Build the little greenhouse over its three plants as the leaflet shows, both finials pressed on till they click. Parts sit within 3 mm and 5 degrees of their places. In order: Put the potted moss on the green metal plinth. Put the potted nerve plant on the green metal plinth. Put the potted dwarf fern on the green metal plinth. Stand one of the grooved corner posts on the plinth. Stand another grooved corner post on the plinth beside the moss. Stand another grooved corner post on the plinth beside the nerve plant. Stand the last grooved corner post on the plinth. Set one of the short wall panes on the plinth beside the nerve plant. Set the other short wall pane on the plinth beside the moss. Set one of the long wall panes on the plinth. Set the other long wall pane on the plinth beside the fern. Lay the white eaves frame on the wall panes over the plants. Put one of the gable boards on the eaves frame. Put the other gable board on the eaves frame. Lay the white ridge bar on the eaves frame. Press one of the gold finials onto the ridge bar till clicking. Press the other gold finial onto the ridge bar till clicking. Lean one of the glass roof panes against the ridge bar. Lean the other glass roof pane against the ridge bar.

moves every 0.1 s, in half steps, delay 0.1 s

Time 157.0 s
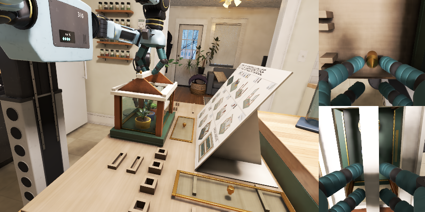C518 R498514401497600501403497526018t519482629i519516630m481517629r481484630e458455336 L486563452500600500477500403014t519515631i519484631m481485631r481516631e478480523

Ri500503500m500501500r500498500 Lt500495500i500505500m500505500r500495500
Rt500498501i500504501m500502501r500497501 Lt500500499i500500499m500505500r500495500
Rt500497501i500504501m500503501r500496501 Lt500501500i500500499m500505500r500495500
Lm500505500r500495500
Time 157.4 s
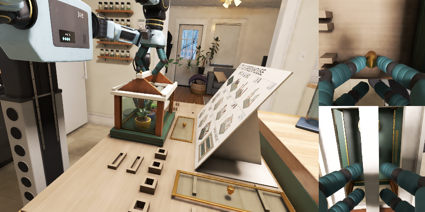C518 R498514401497600501403497526020t519482629i519518630m481518630r481482630e458455336 L486563452500600500477500403010t519512632i519486632m481489631r481511631e478480523

Rt500498501m500502501 Lt500499500i500501500m500501500r500499500
R498494498i500501500 Lt500494497i500509497m500507496r500493496
R498472498i500501500r500499500
R499448494502504500500i500499500r500501500 Lt500494498i500509497m500507497r500493497
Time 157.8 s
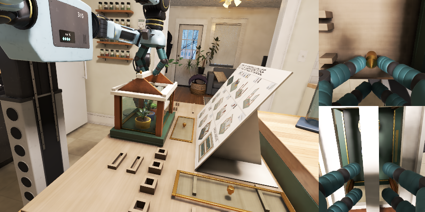C518 R498514401497600501403497526025t519479631i519521631m481521631r481480631e458455336 L486563452500600500477500403010t519512631i519486631m481493631r481507631e478480523

R500438480502514500500t500501500i500499500r500500501 Li500509497m500507497r500493497
R501446455504530499500r500500501 Lt500494498i500511496m500509496r500491496
R500460414505556497500r500499500 Lt500493498i500512496m500510496r500490496
R503476377507582494500r500500499 Lt500492497i500513495m500511495r500489495
